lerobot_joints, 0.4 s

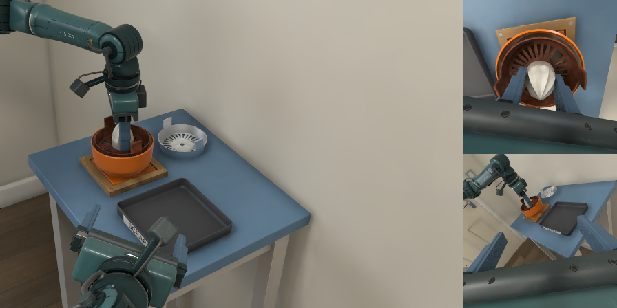R joints -26 31 61 121 -61 90 -36, 292 -376 219, 59 76 -26, 70 -65 -30, 110. L joints 76 12 -81 81 -105 93 47, 478 2 82, 0 0 -100, 37 93 0, 41. Torso joints 427. Base. Camera 9 -870 755, 54 61 -58, 79 -61 9
{"right_j1.pos": -25.5, "right_j2.pos": 31.4, "right_j3.pos": 60.7, "right_j4.pos": 120.6, "right_j5.pos": -61.4, "right_j6.pos": 90.2, "right_j7.pos": -36.2, "right_grip.pos": 100, "left_j1.pos": 75.5, "left_j2.pos": 11.7, "left_j3.pos": -81.4, "left_j4.pos": 81.4, "left_j5.pos": -105.0, "left_j6.pos": 93.4, "left_j7.pos": 46.7, "left_grip.pos": 37, "t1.pos": 427.2, "forward.pos": 0.0, "left.pos": 0.0, "turn_left.pos": 0.0}

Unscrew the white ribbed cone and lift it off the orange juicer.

{"right_j1.pos": -25.6, "right_j2.pos": 31.3, "right_j3.pos": 60.7, "right_j4.pos": 120.6, "right_j5.pos": -61.4, "right_j6.pos": 90.2, "right_j7.pos": -36.2, "right_grip.pos": 100, "left_j1.pos": 72.3, "left_j2.pos": 11.1, "left_j3.pos": -76.4, "left_j4.pos": 81.2, "left_j5.pos": -108.2, "left_j6.pos": 97.1, "left_j7.pos": 96.9, "left_grip.pos": 28, "t1.pos": 427.1, "forward.pos": -0.2, "left.pos": 0.1, "turn_left.pos": 0.0}
